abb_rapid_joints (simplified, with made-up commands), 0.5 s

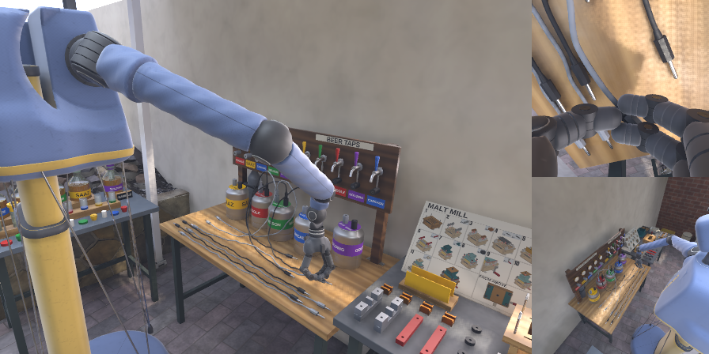R joints 55 55 -91 72 -62 -18 123, 669 -626 63, -7 -17 -98, 95 -30 -2, 0, tips 0 -10 160, 15 7 162, -15 2 158. Torso joints 937. Base. Camera -210 -1355 845, 61 73 -31, 77 -63 2
MoveAbsJ [55.3,55.2,-90.7,72.0,-62.4,-18.3,123.1], v10, fine, tool0;
g_MoveTo 0.0;
Set_thumb [0.0,-10.2,160.2];
Set_index [15.2,6.8,162.1];
Set_middle [-15.2,1.8,157.8];
Set_torso [937.5];
Set_base [0.0,0.0,0.0];

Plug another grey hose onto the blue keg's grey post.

MoveAbsJ [53.1,52.7,-91.3,67.5,-59.4,-19.4,120.3], v80, fine, tool0;
Set_thumb [0.0,2.8,151.2];
Set_index [15.2,-6.2,154.1];
Set_middle [-15.2,-1.7,155.3];
Set_base [0.0,0.1,0.0];
